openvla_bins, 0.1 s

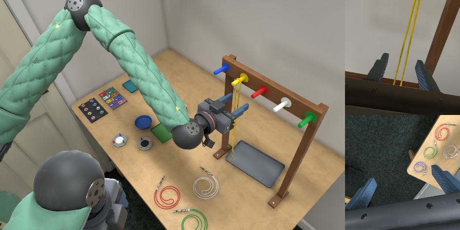R -115 228 508, 10 65 75, 17 -75 64, 110. L 202 -40 822, 77 -44 46, -64 -53 56, 54. Camera 1024, -11 -65 -75

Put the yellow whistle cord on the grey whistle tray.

128 128 128 128 128 128 255 128 128 128 128 128 128 33
